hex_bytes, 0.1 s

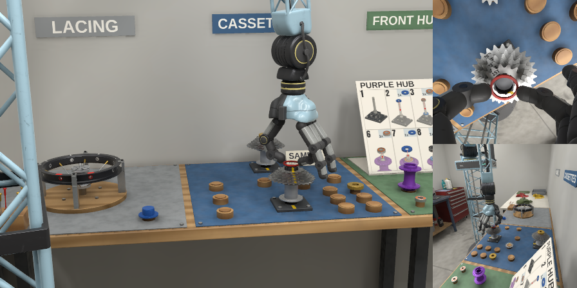R 182 375 1326, 0 100 0, 84 0 -54, 34, tips 0 -31 158, 30 94 176, 0 27 160, -30 95 176. Base. Camera 489, 0 24 97, 100 2 0

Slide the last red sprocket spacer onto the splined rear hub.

7FE803811800800800DF0800800800800800800800800800800800800800800800
